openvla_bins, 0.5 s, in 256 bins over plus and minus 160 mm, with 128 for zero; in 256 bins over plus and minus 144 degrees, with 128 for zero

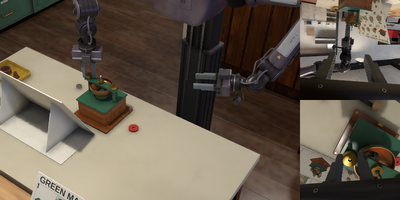R -239 -102 1731, -3 77 63, 100 4 1, 25. L 176 -70 1627, -97 -6 22, -21 61 -76, 53. Base. Camera 1200, 3 -77 -63

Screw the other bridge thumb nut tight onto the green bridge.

128 128 128 127 162 156 93 128 128 128 128 128 128 122 128 128 128
